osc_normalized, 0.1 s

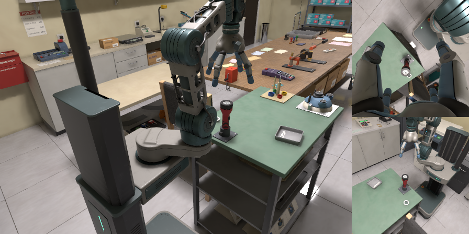R 363 -135 365, 0 0 -100, 0 100 0, 160, tips 0 -93 158, 93 0 158, 0 93 158, -93 0 158. Base. Camera -414 -586 690, 62 60 -49, 67 -74 -6

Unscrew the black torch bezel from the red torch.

[0.017, 0.009, -0.010, 0.000, 0.000, -0.153, -1.00, 0.000, 0.025, 0.000, -0.025, 0.000, 0.000, 0.000, -0.025, 0.000, 0.025, 0.000, 0.000, 0.000, 0.000, 0.000]
